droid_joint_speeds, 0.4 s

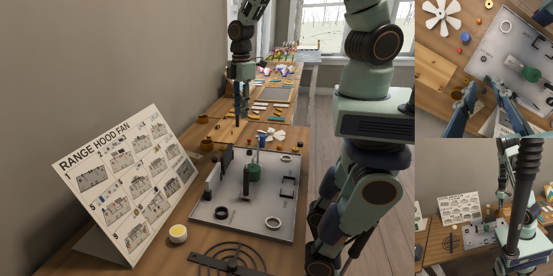R joints -30 26 -35 126 26 36 -73, 410 -6 201, -1 1 -100, -75 66 1, 33. Torso joints 441. Base. Camera 176 883 535, 35 -83 -44, -93 -37 -5

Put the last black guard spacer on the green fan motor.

[0.72, 0.27, 0.05, -0.43, 0.07, 0.21, -0.52, 0.76, 0.001, 0.000, 0.000, 0.000]
